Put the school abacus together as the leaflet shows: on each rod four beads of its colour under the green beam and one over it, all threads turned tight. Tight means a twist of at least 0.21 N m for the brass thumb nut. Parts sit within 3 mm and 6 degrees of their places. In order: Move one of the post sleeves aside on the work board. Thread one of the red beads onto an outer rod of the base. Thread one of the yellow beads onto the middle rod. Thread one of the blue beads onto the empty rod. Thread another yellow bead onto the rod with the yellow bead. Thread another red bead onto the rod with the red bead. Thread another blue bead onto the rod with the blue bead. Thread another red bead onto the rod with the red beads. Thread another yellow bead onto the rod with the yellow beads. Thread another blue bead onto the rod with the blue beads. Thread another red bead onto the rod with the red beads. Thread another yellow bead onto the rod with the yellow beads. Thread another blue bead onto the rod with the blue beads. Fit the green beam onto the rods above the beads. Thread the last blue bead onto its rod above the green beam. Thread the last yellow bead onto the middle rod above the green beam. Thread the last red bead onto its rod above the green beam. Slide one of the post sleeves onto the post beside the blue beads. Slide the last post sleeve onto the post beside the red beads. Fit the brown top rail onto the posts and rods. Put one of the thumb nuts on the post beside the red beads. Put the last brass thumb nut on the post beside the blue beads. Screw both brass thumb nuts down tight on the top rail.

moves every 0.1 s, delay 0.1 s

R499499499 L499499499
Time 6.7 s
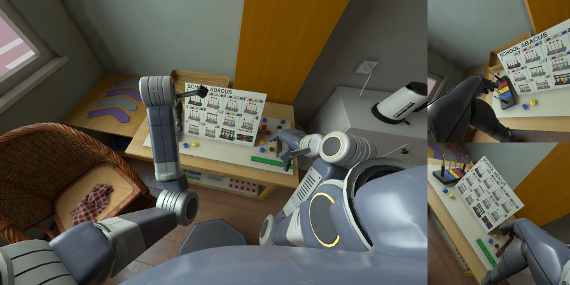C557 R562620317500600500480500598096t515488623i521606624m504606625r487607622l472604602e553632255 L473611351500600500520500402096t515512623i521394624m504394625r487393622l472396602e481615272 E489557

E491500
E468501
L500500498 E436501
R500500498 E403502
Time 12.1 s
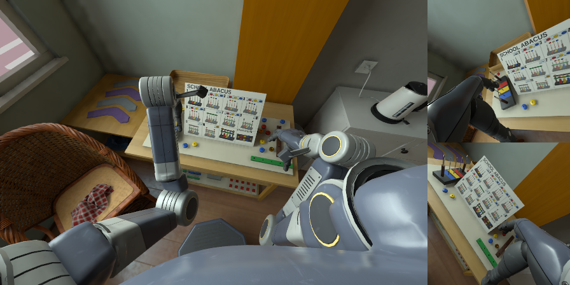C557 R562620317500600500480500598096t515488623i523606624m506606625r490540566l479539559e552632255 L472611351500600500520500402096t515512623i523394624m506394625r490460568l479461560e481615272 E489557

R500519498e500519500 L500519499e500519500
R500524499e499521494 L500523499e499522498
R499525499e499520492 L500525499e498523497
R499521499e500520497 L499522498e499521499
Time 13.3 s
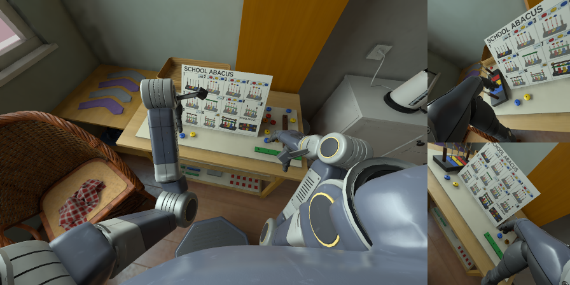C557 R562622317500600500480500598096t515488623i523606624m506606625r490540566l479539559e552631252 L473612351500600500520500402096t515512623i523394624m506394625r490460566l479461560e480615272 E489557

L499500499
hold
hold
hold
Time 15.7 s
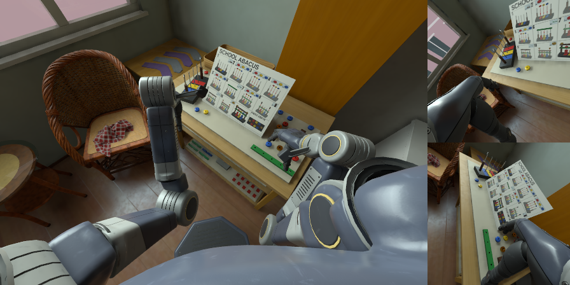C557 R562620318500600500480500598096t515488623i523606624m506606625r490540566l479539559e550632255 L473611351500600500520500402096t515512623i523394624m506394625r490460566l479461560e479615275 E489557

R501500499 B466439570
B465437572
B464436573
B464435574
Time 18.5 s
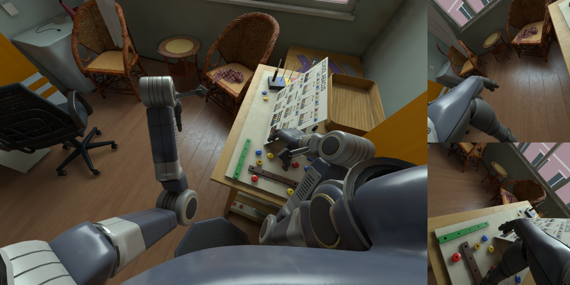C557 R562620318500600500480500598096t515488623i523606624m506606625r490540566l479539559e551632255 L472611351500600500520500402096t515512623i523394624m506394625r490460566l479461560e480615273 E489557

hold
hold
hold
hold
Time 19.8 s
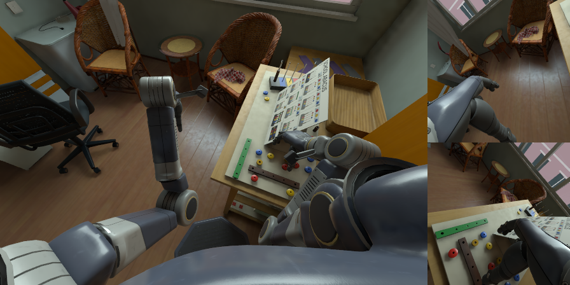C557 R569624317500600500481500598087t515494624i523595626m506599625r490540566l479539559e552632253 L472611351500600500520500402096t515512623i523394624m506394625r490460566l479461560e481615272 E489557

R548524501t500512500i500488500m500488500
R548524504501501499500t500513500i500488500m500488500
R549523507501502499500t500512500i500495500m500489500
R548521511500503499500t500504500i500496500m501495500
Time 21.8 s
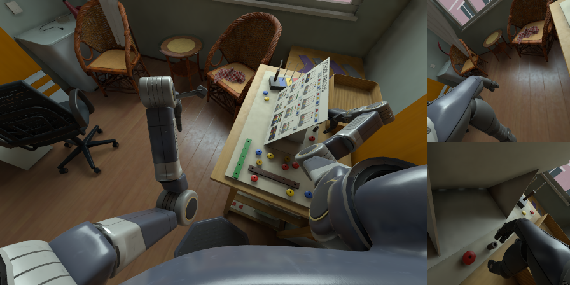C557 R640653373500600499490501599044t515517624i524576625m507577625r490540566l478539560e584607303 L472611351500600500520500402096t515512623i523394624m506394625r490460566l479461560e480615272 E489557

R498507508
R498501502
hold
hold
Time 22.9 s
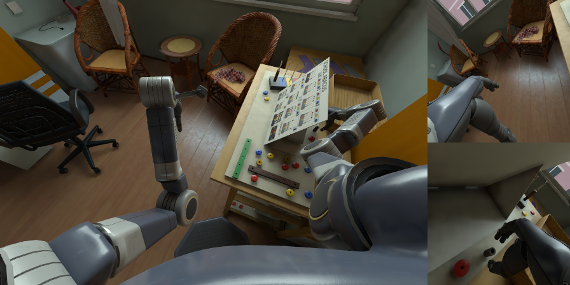C557 R640656378500600500490500600044t515517624i524576625m507577625r490540566l478539560e586605304 L472611351500600500520500402096t515512623i523394624m506394625r490460566l479461560e480615272 E489557

R498508497500501500500t500505500i500495500m500495500
R497517496
R497517497t500505500m500495500
R499511499501500500500t500504500i500495500m500495500
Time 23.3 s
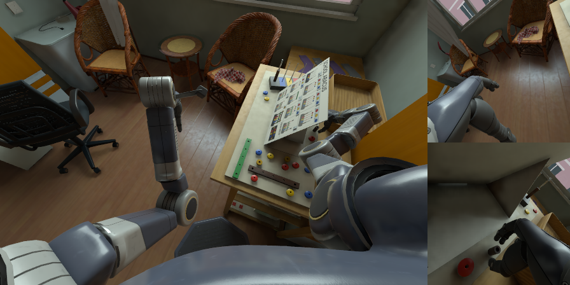C557 R639661377500600500491501600036t515521624i524572625m507572625r490540566l478539560e585606303 L472611351500600500520500402096t515512623i523394624m506394625r490460566l479461560e480615272 E489557

R499505499t500504500m500495500
Rt500504500i500496500m500495500
Rt500504500i500495500m500495500
Rt500504500m500495500
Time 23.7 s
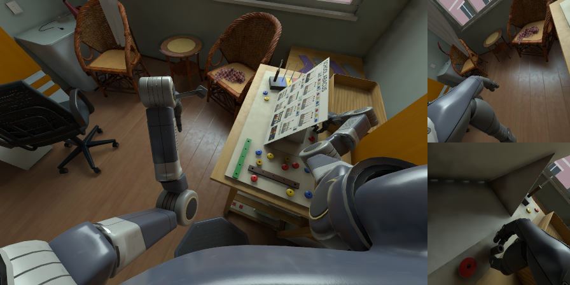C557 R639663377500600500491500600026t515526624i524567625m507566625r490540566l478539560e585606303 L472611351500600500520500402096t515512623i523394624m506394625r490460566l479461560e480615272 E489557

Rt500504500i500495500m500495500
Rt500504500i500495500m500495500
Rt500504500i500495500m500495500
Rt500505500i500495500m500495500
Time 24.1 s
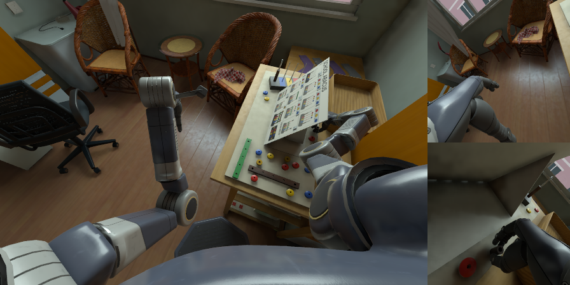C557 R639663377500600500491500600015t515530624i524561625m507560625r490540566l478539560e585606303 L472611351500600500520500402096t515512623i523394624m506394625r490460566l479461560e480615272 E489557

Rt499500500i500495500m500499500
R499497498t500499500i500495500
R500486496i500495500
R500474492t500503499i500496500m499498499
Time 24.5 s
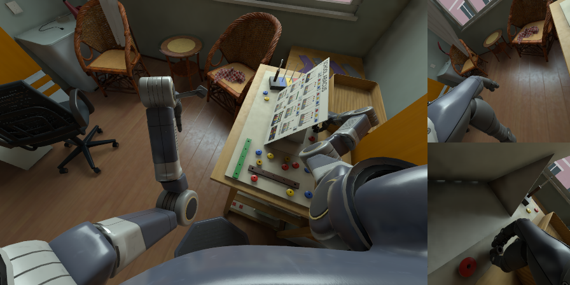C557 R639662377500600500491500600012t515530625i524555626m507559626r490540566l478539560e585606303 L472611351500600500520500402096t515512623i523394624m506394625r490460566l479461560e480615272 E489557

R497472482t500509498i499498499m499496498r500500499l501500499
R492478470t501513497i499497498m499494498r500500497l501500497
R487486459t501515496i498496498m500492497
R482493452500499501500t501515495i499494497m500491496r500500497l501500497
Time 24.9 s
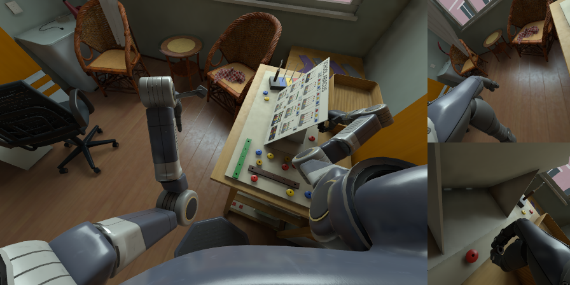C557 R638653369501600500491500600009t515532624i524553625m506559626r490540565l479539558e581611300 L472611351500600500520500402096t515512623i523394624m506394625r490460566l479461560e480615272 E489557

R480497449t501515495m500490495r500500497l501500498e477524477
R479498448i499494497r500500497l500500498
R475497450i498495498r500500497l500500498
R471497453499499500500
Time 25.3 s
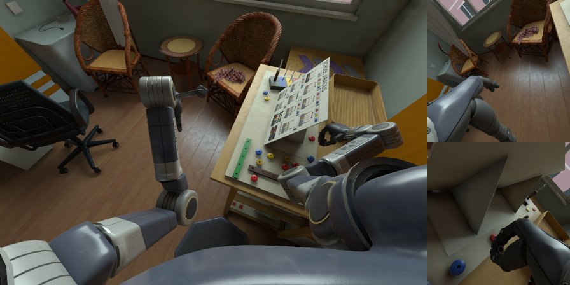C557 R629651346500600501490499600007t516533624i524552624m507559626r490540561l479539555e571622290 L472611351500600500520500402096t515512623i523394624m506394625r490460566l479461560e480615272 E489557

R465497457r500501497l500501498
R461497461500498501500
R456498467500497501500
R453498473t500514495r500501498l500501498
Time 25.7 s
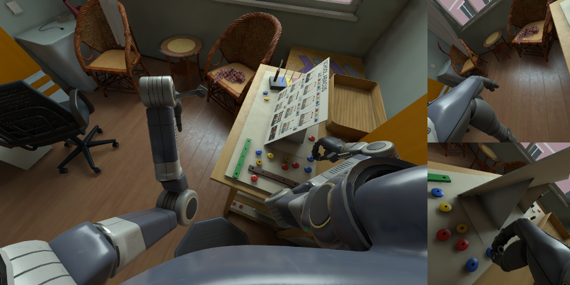C557 R614649328501600501488499599007t516533624i523553625m507559625r490540558l479540553e560630274 L472611351500600500520500402096t515512623i523394624m506394625r490460566l479461560e480615272 E489557

R450498480500498501500
R447498486500497501500
R446498495500497501500i499495498r499502499
R447499505500497501500
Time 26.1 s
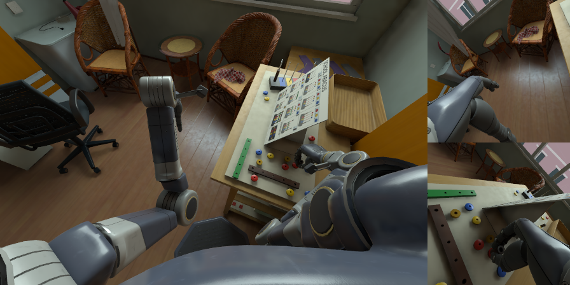C557 R591649321501600500484500599007t515533624i523553625m507559625r491541556l478541551e550632251 L472611351500600500520500402096t515512623i523394624m506394625r490460566l479461560e481615273 E489557

R450500517500497501500
R455500526500497500500
R462501535500497500500
R467502542500497500500
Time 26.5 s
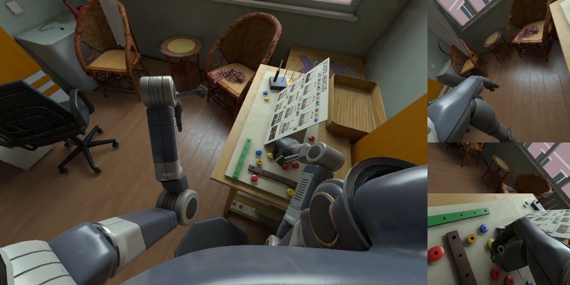C557 R571649330500600500480500598007t515533624i523553625m507559625r490543556l478541551e550631241 L472611351500600500520500402096t515512623i523394624m506394625r490460566l479461560e481615273 E489557

R472502545500497500500
R476502547501497500500
R481503549501497501500
R487505550
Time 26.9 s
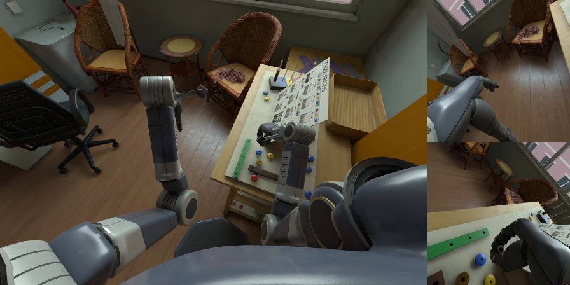C557 R559650350500600500475500597007t515533624i523553625m507559625r490543556l478541551e553632256 L472611351500600500520500402096t515512623i523394624m506394625r490460566l479461560e481615272 E489557

R497507550501499500500
R506508549
R512509545t499514495i499496498
R514511537
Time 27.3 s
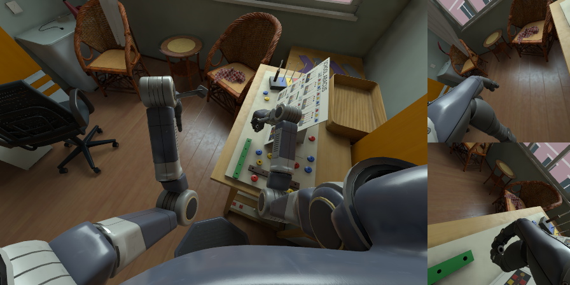C557 R558654373500600500474500596007t515533624i523553624m507559625r490543556l478541551e553630275 L472611351500600500520500402096t515512623i523394624m506394625r490460566l479461560e481615272 E489557

R511515523
R506517511
R503511503
Rt500510497i500499500m499492496
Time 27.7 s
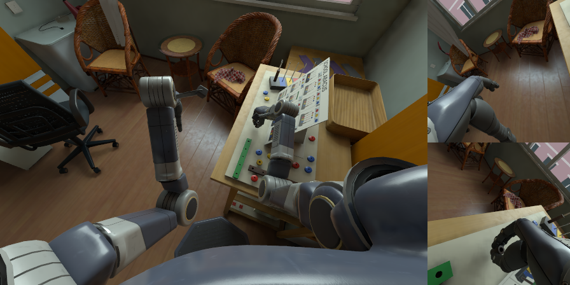C558 R562660382500600500474500596007t514533624i523552624m507559625r490543556l478541551e554626284 L472611351500600500520500402096t515512623i523394624m506394625r490460566l479461560e481615272 E489557

hold
hold
R500503499
R501506499
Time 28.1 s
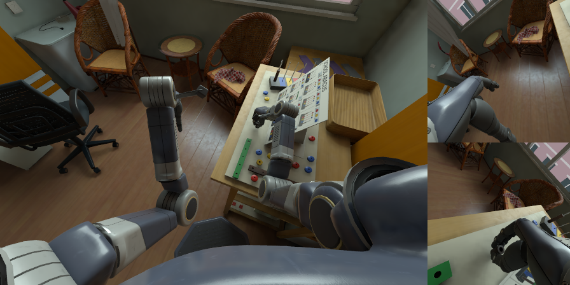C557 R562661382500600500474500597008t515533624i524553625m506559625r490543556l478541551e555627284 L472611351500600500520500402096t515512623i523394624m506394625r490460566l479461560e481615272 E489557

R501505499
R500503499
hold
hold
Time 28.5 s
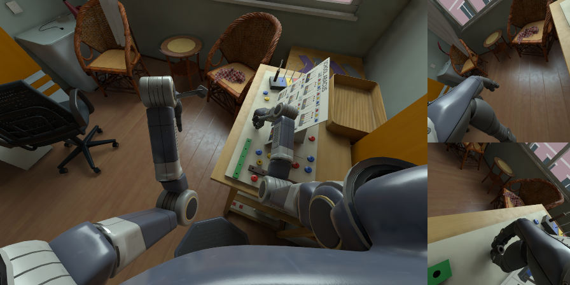C557 R563663382500600500474500597008t515533624i524553625m506559625r490543556l478541551e555627284 L472611351500600500520500402096t515512623i523394624m506394625r490460566l479461560e481615272 E489557

hold
Rt500505499i500499500m500495498
Rt499500500i500499500m500499500
Rt500499500i500502500m500502500
Rt500498500i500503500m500503500
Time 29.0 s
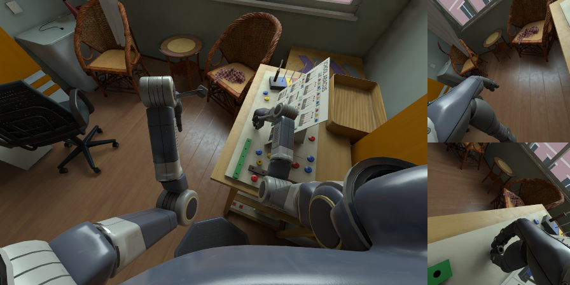C557 R563663382500600500474500597009t515532624i524553625m506559626r490543556l478541551e555627284 L472611351500600500520500402096t515512623i523394624m506394625r490460566l479461560e481615272 E489557

Rt500497500i500505500m500504500
Rt500492500i500512500m500508500r500499502l500499501
Rt500487500i500517501m500513500r500497503l501497503
Rt501490500i500516501r500498506l501498505
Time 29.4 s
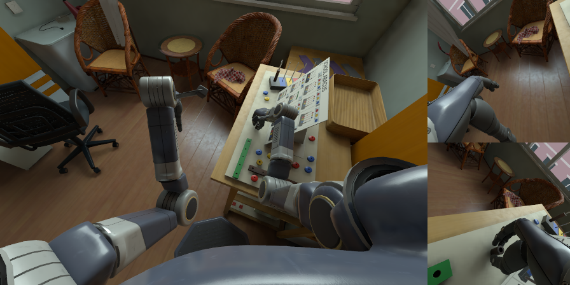C557 R563663382500600500474500597023t514526624i524562625m506567626r490542557l478541551e555627284 L472611351500600500520500402096t515512623i523394624m506394625r490460566l479461560e481615272 E489557

Rr500499504
hold
Rr500500502l500500502
Rr500500502
Rr500500502l500500502
Rr500500502
